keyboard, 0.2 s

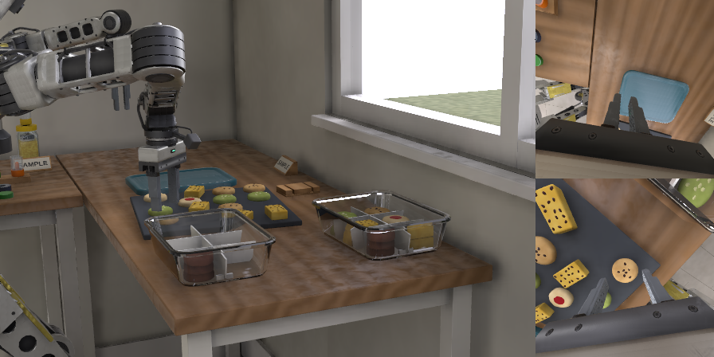R -221 424 1655, 0 100 0, -41 0 -91, 60. L -380 285 2107, 0 100 0, 93 0 36, 15. Base. Camera 1268, -1 22 97, 100 3 0

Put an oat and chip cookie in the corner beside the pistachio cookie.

R> f15
